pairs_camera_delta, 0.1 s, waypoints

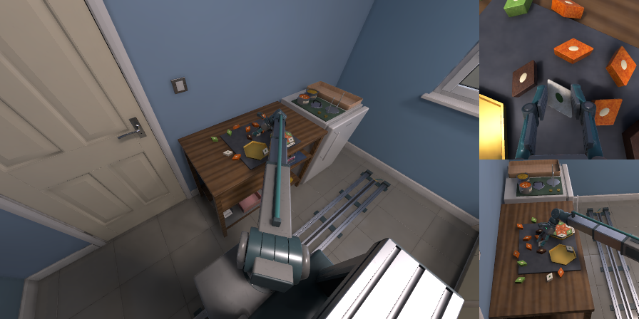R 126 -209 1202, -57 31 76, 43 -68 60, 35. Base. Camera 1629, 0 -66 -75

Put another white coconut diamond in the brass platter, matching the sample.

position x=-1 y=-12 z=-19 rotation rx=+0.0 ry=+0.3 rz=+0.3 grip=-1 | base forward=+0 left=+0 turn_left=+0.0
